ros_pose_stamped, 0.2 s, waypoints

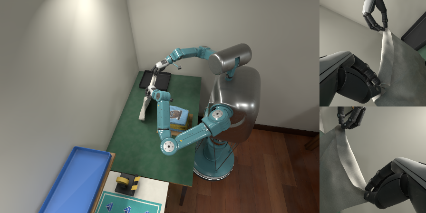R 587 -110 295, 49 15 -86, 54 72 44, 0, tips 16 42 123, 21 56 125, 4 55 124. L 549 120 296, 49 0 -87, -57 76 -33, 0, tips 15 -42 122, 21 -56 125, 4 -55 124. Base. Camera 150 829 1195, 26 -57 -78, -93 -35 -5
right_pose: {position: {x: 0.5871, y: -0.1103, z: 0.2954}, orientation: {x: 0.339, y: 0.902, z: 0.163, w: 0.211}}
right_gripper: {position: 0.0000}
right_thumb: {thumb_x: 0.0160, thumb_y: 0.0415, thumb_z: 0.1229}
right_index: {index_x: 0.0210, index_y: 0.0559, index_z: 0.1246}
right_middle: {middle_x: 0.0037, middle_y: 0.0553, middle_z: 0.1238}
left_pose: {position: {x: 0.5493, y: 0.1201, z: 0.2955}, orientation: {x: -0.337, y: 0.907, z: -0.091, w: 0.238}}
left_gripper: {position: 0.0000}
left_thumb: {thumb_x: 0.0148, thumb_y: -0.0418, thumb_z: 0.1222}
left_index: {index_x: 0.0210, index_y: -0.0558, index_z: 0.1246}
left_middle: {middle_x: 0.0040, middle_y: -0.0550, middle_z: 0.1243}
base: {forward: 0.0000, left: 0.0000, turn_left: 0.000}

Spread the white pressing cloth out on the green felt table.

right_pose: {position: {x: 0.5868, y: -0.1100, z: 0.2966}, orientation: {x: 0.338, y: 0.902, z: 0.165, w: 0.211}}
right_thumb: {thumb_x: 0.0164, thumb_y: 0.0521, thumb_z: 0.1189}
right_index: {index_x: 0.0209, index_y: 0.0488, index_z: 0.1222}
right_middle: {middle_x: 0.0039, middle_y: 0.0530, middle_z: 0.1228}
left_pose: {position: {x: 0.5494, y: 0.1209, z: 0.2965}, orientation: {x: -0.336, y: 0.906, z: -0.092, w: 0.239}}
left_thumb: {thumb_x: 0.0170, thumb_y: -0.0508, thumb_z: 0.1192}
left_index: {index_x: 0.0202, index_y: -0.0487, index_z: 0.1222}
left_middle: {middle_x: 0.0042, middle_y: -0.0521, middle_z: 0.1230}
base: {forward: -0.0002, left: 0.0000, turn_left: 0.000}
